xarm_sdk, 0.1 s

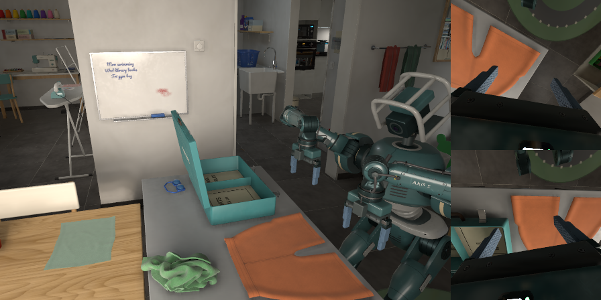R 379 -174 1002, 0 0 -100, 0 100 0, 110. L 471 178 982, 0 0 -100, 0 100 0, 110. Base. Camera 1207 663 1550, -46 -81 -36, -87 49 0
right.set_servo_cartesian([378.6, -174.1, 1001.7, -180.0, 0.0, 180.0])
right.set_gripper_position(850)
left.set_servo_cartesian([470.9, 177.9, 982.4, -180.0, 0.1, -180.0])
left.set_gripper_position(850)
base.move(0.0, 0.0, 0.0)

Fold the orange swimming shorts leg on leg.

right.set_servo_cartesian([378.5, -173.9, 1001.8, -180.0, 0.0, 180.0])
left.set_servo_cartesian([470.9, 178.2, 982.4, -180.0, 0.0, -180.0])
base.move(35.5, -19.2, 6.2)
